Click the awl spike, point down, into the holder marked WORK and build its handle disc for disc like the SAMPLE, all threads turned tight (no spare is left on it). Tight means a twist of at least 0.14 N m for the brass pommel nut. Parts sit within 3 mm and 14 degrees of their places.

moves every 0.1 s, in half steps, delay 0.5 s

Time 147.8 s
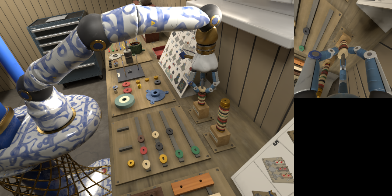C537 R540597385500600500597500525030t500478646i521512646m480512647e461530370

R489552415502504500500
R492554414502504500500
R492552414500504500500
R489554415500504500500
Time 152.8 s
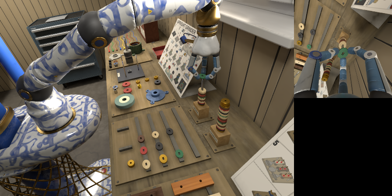C537 R540584386500600500598500518025t500480646i520511646m484510645e461529373

R500508500
R500508500m507493496
R499506498
hold
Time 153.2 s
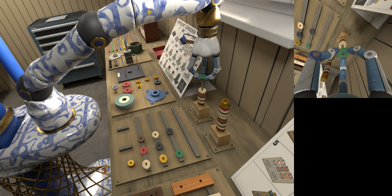C537 R541584385500600502598499521025t500480646i520511645m484510645e460529372

hold
R500510500
R500522500
R500536500
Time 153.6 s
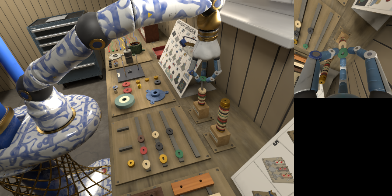C537 R541586385501600504597498523025t500480646i520511645m484509645e460529370

R500544500
R500542500
R500532500
R500518500
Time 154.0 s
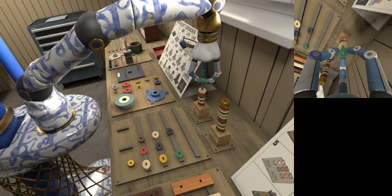C537 R541588385501600504597498523025t500480646i520511645m484509645e460529370

hold
hold
hold
Rt500504499i496497499m504497499
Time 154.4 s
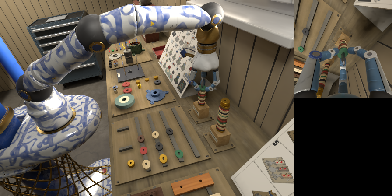C537 R541597385501600504597499523025t500480646i520511645m484509645e460530369

Rt500501500i499500500m501500500
R498490500t500499500i501500500m499500500
R492478498t500498500i501501500m499501500
R475480494t500498499i502501499m498501499
R454490487t500497500i502501500m498501500e461452466
R433506480t500491500i508505500m490505499e447442457
R419520470t500488501i510506501m488507501e438440459
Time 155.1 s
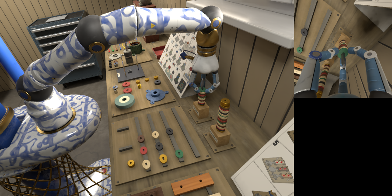C537 R541598385501600504597498523026t500479646i520511646m483510646e460530368

R418534464500502502500i508505501e442452466
R423546459498504501500e452464470
R427552460
R427552460498502501500t500499500m498501500
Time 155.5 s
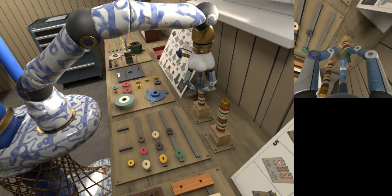C537 R535595383501600504597498523031t500477646i522512645m482511646e456524365

R425552460498504501500t500499500
R426552458497504503500m499500500
R431548461
R440544467498502501500
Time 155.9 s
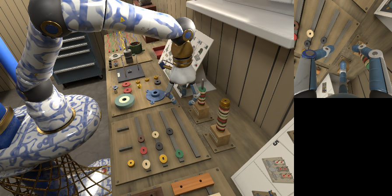C537 R518603376501600503598498522053t500465646i531518646m470517646e443512357

R455532475
R471520485
R486510490500502502500
hold
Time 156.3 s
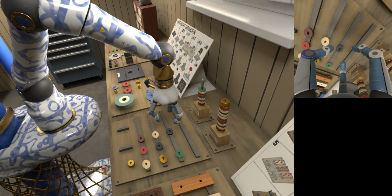C537 R502614367501600501598499519056t500464647i531518647m469518647e435507353

R500500500500500500500
hold
hold
R501508502t500503500i498499500m502499500
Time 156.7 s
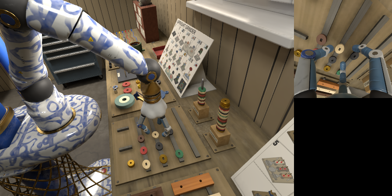C537 R492622361500600500598500519056t500464647i531518647m469518647e431506351

R501520502t500505500i496498500m504498500
R500522500500498500500m504498500
R500520500t500505500i496497500m504498500
R500514500t500505500i496497500m504498500
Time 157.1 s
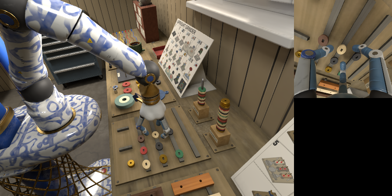C537 R491622361500600500598500518056t500464647i531518647m469518647e431506351

R500508500t500505500i496497500m504498500
Rt500505500i496498500m504498500
Rt500505500i496498500m504497500
Rt500505500i496498500m504497500
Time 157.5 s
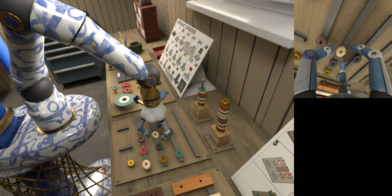C537 R491626361500600500598500519049t500468646i528516647m472516647e433507351

Rt500505500i496498500m504497500
Rt500505500i496498500m504498500
R500496500t500505500i496498500m504498500
R502482500t500501499i499499499m502499499e491494496
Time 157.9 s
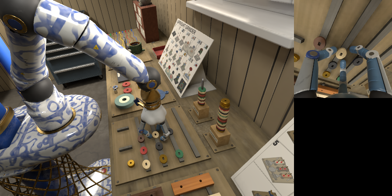C537 R491628361500600500598500519038t500474646i524513647m476514647e434508351

R505464503t500503498i495496497m506497497e484488498
R518442510t500506496i490494495m510494495
R536426521t500509496i489494495m511494495
R552424533
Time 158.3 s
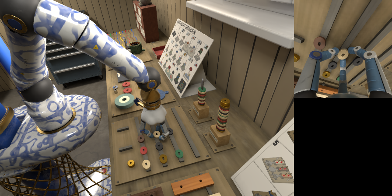C537 R491628361500600500598500519029t500480647i520512647m480511647e434508351

R563428539t500508497
R570430543
R570430543
R568430543500502500500
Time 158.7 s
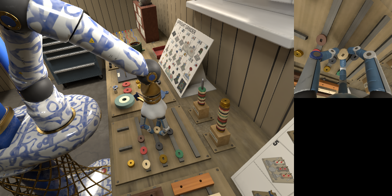C537 R493620362500600500598500519026t500480646i519511646m481511646e431506351

R570430543
R574434542
R577442541e559546528
R584462534
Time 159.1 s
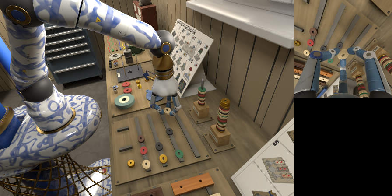C537 R506604370500600500598500519025t500481646i518511646m481511646e434505356

R585484524
R568498516
R545504511
R521504505
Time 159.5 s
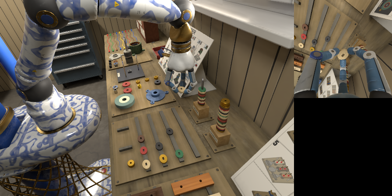C537 R521588379500600500598500518025t500481646i518511646m481511646e443510362

R508502502
Ri490494495m509493495
hold
R500500500
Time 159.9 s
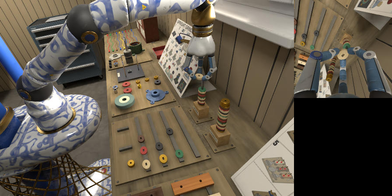C537 R538583385499600500598501518025t500481646i518511646m481511646e458525370

R498504500500492500500
R496508499500486500500
R498508500
R500508500
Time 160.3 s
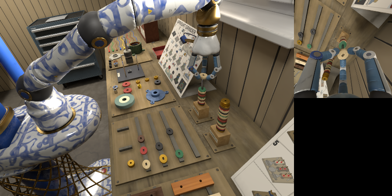C537 R540583385500600500598500518025t500481646i518511646m481511646e461529373

R500508500i491493496m510495496
R498506500
hold
R500500500
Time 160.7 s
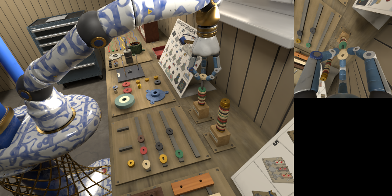C537 R540584385500600500597500523025t500481646i518511646m481510646e460528372

hold
hold
R500510500
R500522500
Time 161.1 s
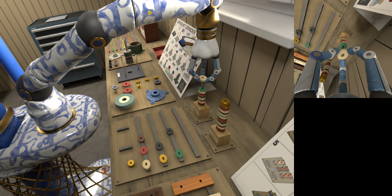C537 R540586385500600500597500524025t500481646i518510646m481510646e460528372

R500534500
R500540500
R500538500
R500528500
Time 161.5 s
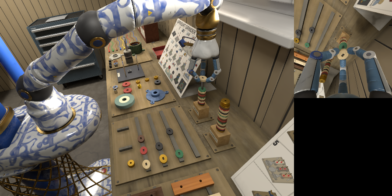C537 R540586385500600500597500524025t500481646i519510646m481511646e460528372

R498514500
hold
hold
hold
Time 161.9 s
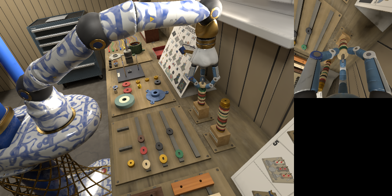C537 R540594385500600500597500524025t500481646i519510646m481511646e460529371

R500502500t500504498i495497498m505497498
Rt500501500i499500500m501500500
R498490500t500499500i501500500m499501500
R492478498t500498500i502501500m499501500
R473480492t500498500m498501500
R450490486t500497500i502501500m498500500
R434508476t500490500i506503499m494502499e449444457
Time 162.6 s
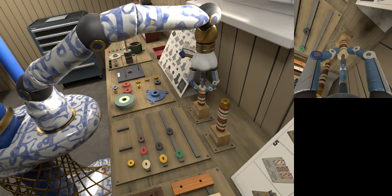C537 R540597385500600500597500524025t500481646i519511646m481511646e460530370

R430528467500502500500t500486500i510506499m491505499e447452455
R434550460i508505500m492505500
R438564457501504502500
R441570453501506502500
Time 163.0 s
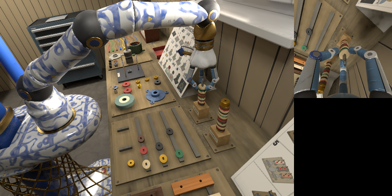C537 R538594385500600500597500524033t500479646i522513647m477514647e458526369

R445568454
R449566457500504500500
R452560460500504500500
R464544471
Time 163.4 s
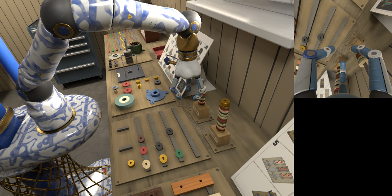C537 R523600378501600499597499523052t500466646i529517646m470517646e447515360

R476528480500502502500
R490514491
hold
R500498500
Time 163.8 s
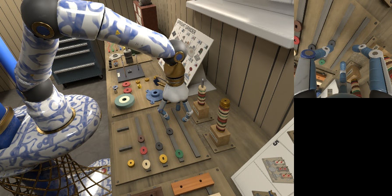C537 R511616368501600500598500520055t500464646i531518646m469518647e442513354

hold
hold
hold
R500510500t500504500i496498500m504497500
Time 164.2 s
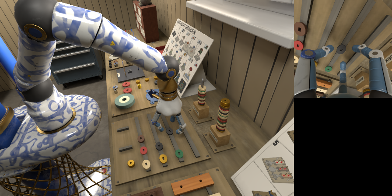C537 R505623364500600500598500518055t500464646i531518646m469518647e441513351

R500520500
R500522500t500504500i496498500
R498518500t500504500i496498500m504498500e505510489
R498512500500498498500t500504500i496497500m504498500e502508490
R500508498t500504500m504498500
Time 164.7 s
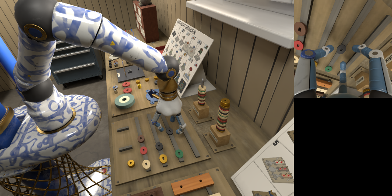C537 R506623364500600500598500518055t500464646i531518646m469518647e441513351

R500504500500500500500t500504500i496497500m504498500
Rt500504500i496498500m504498500
Rt500504500i496498500m504498500
Rt500504500i496498500m504498500
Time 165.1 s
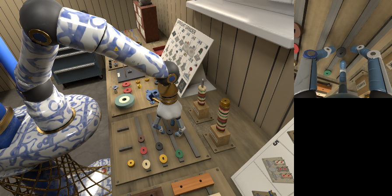C537 R505627363500600500598500518045t500470646i526515646m474515647e442515350

Rt500504500i496498500m504498500
R500496500t500504500i496498500m504498500
R501480502t500504500i496498500m504497500
R503460505t500501499i497498498m503498498
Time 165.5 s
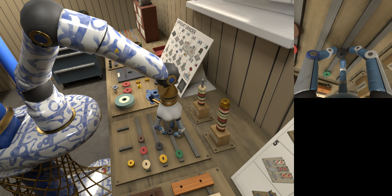C537 R505628363500600500598500519034t500475646i522512646m478513647e443516350

R513436513t500504498i493495496m507495496
R527418523t500508496i489493494m511493494
R541412534i490494495m510494495
R548412542i491495496
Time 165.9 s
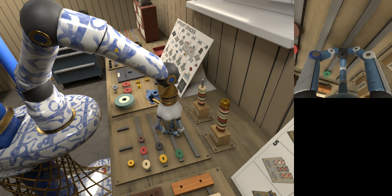C537 R505627363500600500598500519027t500478647i518511647m481511647e442516350

R551414547
R552414547
R554418548500502500500e532518528
R561424545
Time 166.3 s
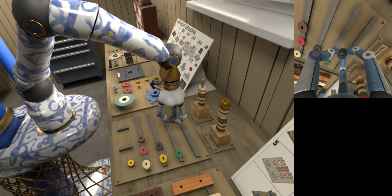C537 R510612367500600500598500519025t500478646i517510646m482510646e439511353

R573448538
R581474531
R568494518
R545504509
